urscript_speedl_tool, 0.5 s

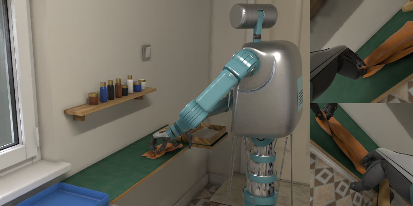R 148 661 1958, 0 100 0, -88 0 47, 66, tips 15 7 124, 22 88 125, 4 88 126. L 7 644 1816, -22 97 13, 84 26 -47, 1, tips 15 -41 123, 21 -56 125, 4 -57 124. Base. Camera 678, 0 21 98, 100 1 0

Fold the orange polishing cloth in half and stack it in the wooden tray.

speedl(in_tool([0.000, -0.021, -0.001, 0.00, 0.00, 0.00]), a=5) # right
rq_move(85) # right
set_thumb([0.000, 0.000, 0.000]) # right
set_index([0.000, 0.000, 0.000]) # right
set_middle([0.002, -0.002, 0.000]) # right
speedl(in_tool([0.000, 0.000, 0.000, 0.00, 0.00, 0.00]), a=5) # left
rq_move(255) # left
set_thumb([0.000, 0.000, 0.000]) # left
set_index([0.000, 0.000, 0.000]) # left
set_middle([0.000, 0.000, 0.000]) # left
set_base([0.000, 0.000, 0.000])
